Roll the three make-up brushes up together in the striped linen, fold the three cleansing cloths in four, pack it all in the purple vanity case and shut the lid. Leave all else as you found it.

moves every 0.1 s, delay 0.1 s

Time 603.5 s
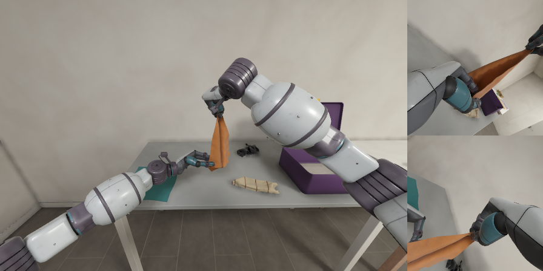C524 R519543408525580555436471571000t519547653i529560654m506559654e612563317 L514600398598505480480500402004t522458653i530434655m506433655e388603291 E500524

Lt500495500m500505500
Lt500495500m500504500
Lt500494500m500503500
Lt500493499i500503499
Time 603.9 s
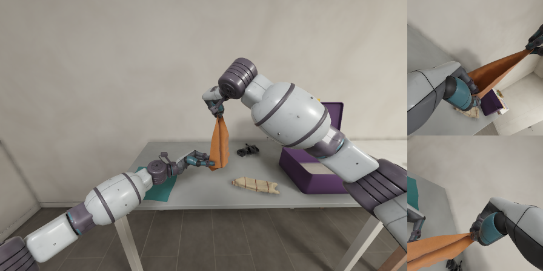C524 R519543408525580555436471571000t519547653i529560654m506559654e612563317 L514600398598505480480500402000t522455654i530436655m506439655e388603291 E500524

Lt500497499i500503499
Lt501488496i499509497m500504498
Lt502478492i499516494m501507496
Lt503471489i499520492m501509495
hold
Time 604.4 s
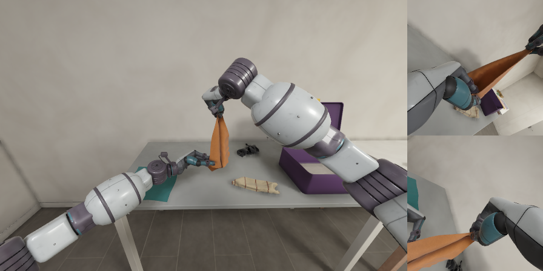C524 R519543408525580555436471571000t519547653i529560654m506559654e612563317 L514600398598505480480500402000t522454654i530438655m506440654e388603291 E500524

hold
Lm501507496
hold
hold
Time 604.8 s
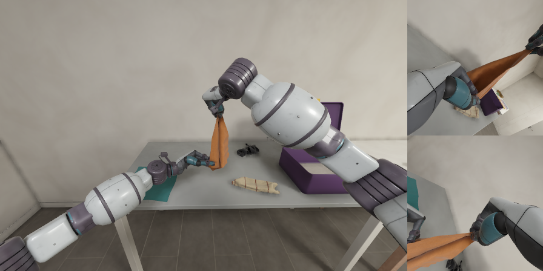C524 R519543408525580555436471571000t519547653i529560654m506559654e612563317 L514600398598505480480500402000t520453654i525438654m506441654e388603291 E500524

hold
Li503519492
hold
hold
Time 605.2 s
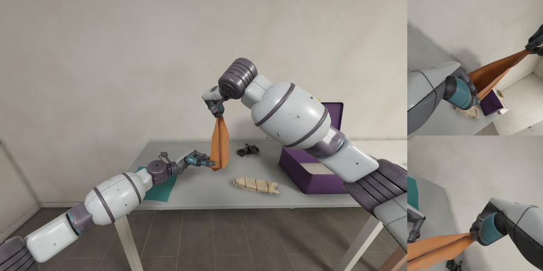C524 R519543408525580555436471571000t519547653i529560654m506559654e612563317 L514600398598505480480500402000t521453654i527438655m506441654e388603291 E500524

hold
hold
hold
hold
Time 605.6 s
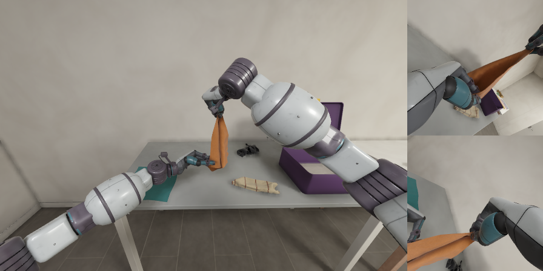C524 R519543408525580555436471571000t519547653i529560654m506559654e612563317 L514600398598505480480500402000t523452654i531438655m506442653e388603291 E500524

hold
hold
hold
hold
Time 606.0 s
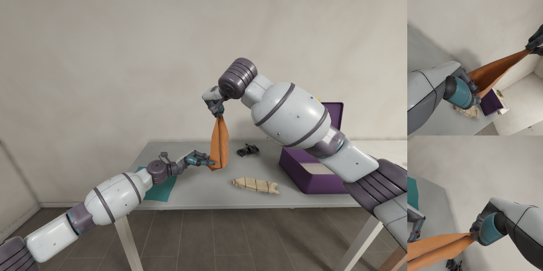C524 R519543408525580555436471571000t519547653i529560654m506559654e612563317 L514600398598505480480500402000t523452654i531438655m506442653e388603291 E500524

hold
hold
hold
R502500499499501501500 L496497499501499504500
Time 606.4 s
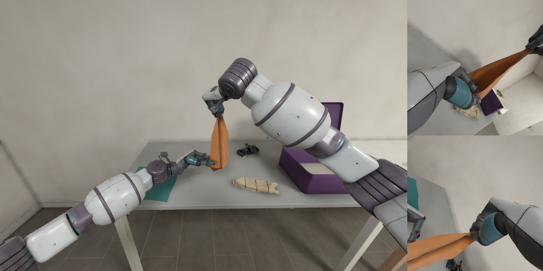C524 R519543408525580555436471571000t519547653i529560654m506559654e612563317 L514600398598505480480500402000t523452654i531438655m506442653e388603291 E500524

R505500498498503503500 L492493498502498507500
R507499497497505504500 L487487497503497511500
R508499496496506505500 L485487496502497514500
R509499496496507506500 L483484496503497515500
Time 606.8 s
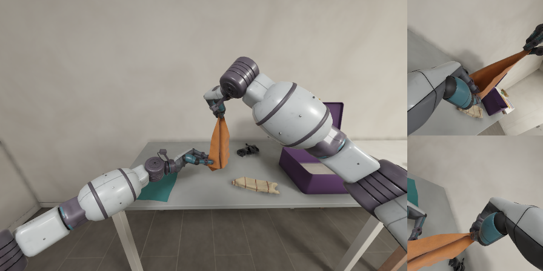C524 R521543408524582552440470575000t519547653i529560654m506559654e612563317 L511598398597514483483500401000t523452654i531438655m506442653e382594292 E500524

R509501496496507506500 L483486496503497515500
R509501496496507506500 L484486496503497516500
R509500497496507506500 L484486496502498516500e485437502
R509501496496508506500 L485486496502498516500e489448499
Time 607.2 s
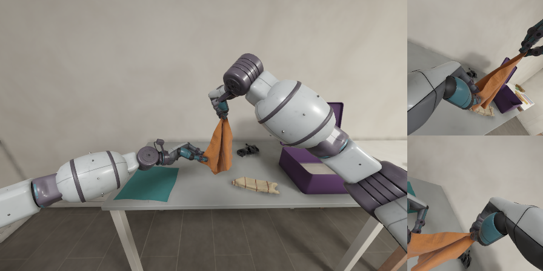C524 R524544406522587545451470582000t520547653i529560654m506559654e613564317 L504593396593535489488501401000t523452654i531438655m506443653e371567294 E500524

R508503496496508506500 L485488497503497516500e491455497
R507504496496507506500e503502498 L486487497503497516500
R507504496496507506500e503502498 L486487497503497515500
R507506496496507507500e502504498 L487487497503497515500
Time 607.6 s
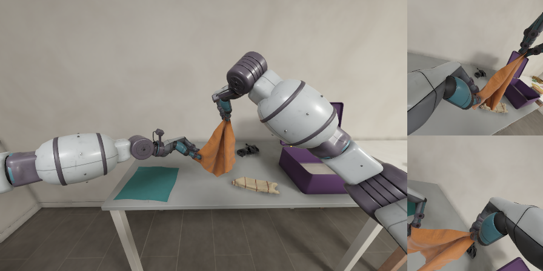C524 R528545404518591537463472588000t520547653i529560654m506559654e613565316 L497588395583555494491502400000t523452654i531438655m506443653e367547293 E500524

R507508495496507507500 L488489496502497516500
R506508496496507506500 L489488497502497516500
R505509496496507506500 L490489497503497516500
R505511496496507506500 L490490498503497515500
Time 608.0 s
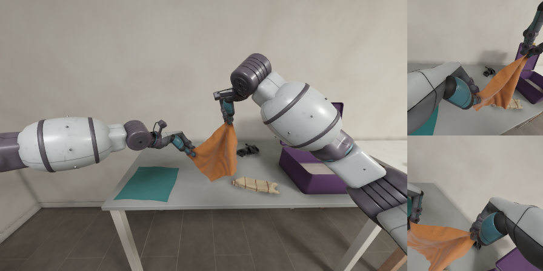C524 R530548402512595530475474593000t520547653i529560654m506559654e614568315 L491584394569572500495505400000t523452654i531438655m506443653e366536291 E500524

R505512495496507506500 L491490497502497515500
R505514495495507506500 L491490497502497515500e505477501
R504515495496507506500 L492490497503497516500
R503516495496507506500 L493491497503497516500
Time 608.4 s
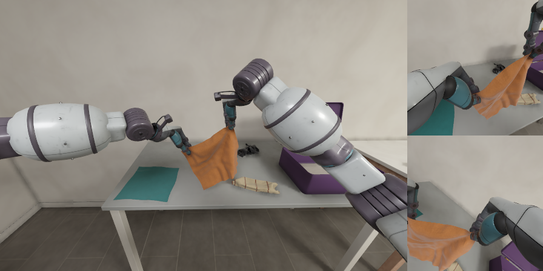C524 R532553399506597523487478597000t520547653i529560654m506559654e614572314 L486581393552585506499508400000t523452654i531438655m506443653e367528291 E500524

R502518494496506505500 L493493498503497515500
R500517495498504503500 L494492498503497515500
R499519494499502501500 L495493498502497516500
R499519494 L495492498502497516500e513479506
